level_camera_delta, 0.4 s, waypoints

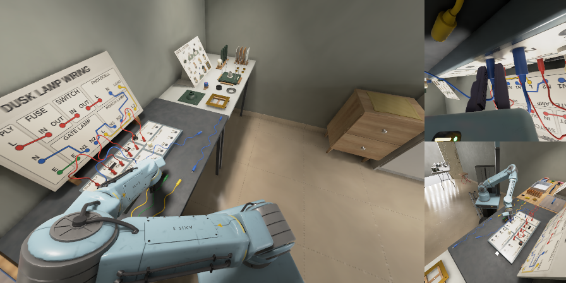R -310 624 371, -39 73 55, -82 0 -58, 12. Base. Camera 677, 0 76 65, 100 0 0

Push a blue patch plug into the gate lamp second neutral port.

R500500500499500500515 B500500500
